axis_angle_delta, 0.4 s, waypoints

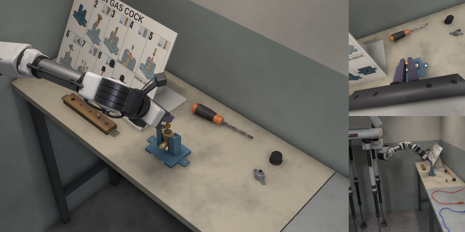R 759 -96 136, 68 -6 -73, -9 -100 0, 6. Base. Camera 106 -751 1025, 52 50 -69, 69 -72 -1

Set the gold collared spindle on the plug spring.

position: 0.0 0.0 -1.1; rotation: 0.86 -0.46 -0.23 0.1; gripper: 0.4
